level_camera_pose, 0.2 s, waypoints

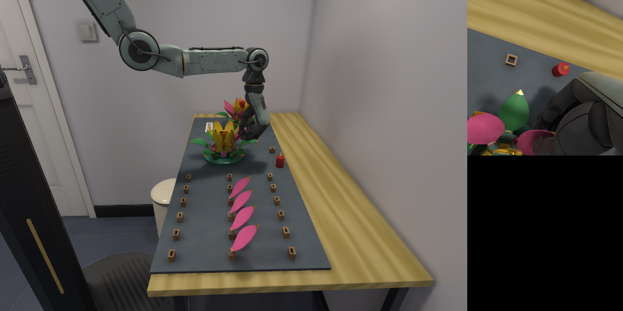R 38 383 892, -56 81 16, 75 58 -32, 0, tips 20 47 148, 31 65 149, 8 63 150, -13 50 70. Base. Camera 509, 0 47 88, 100 0 0
R510596473444581516575558468000t500500500i500500500m500500500r500500500 B500500500

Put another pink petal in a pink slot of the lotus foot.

R510597473444581516575559471000t500506498i499497500m499496499
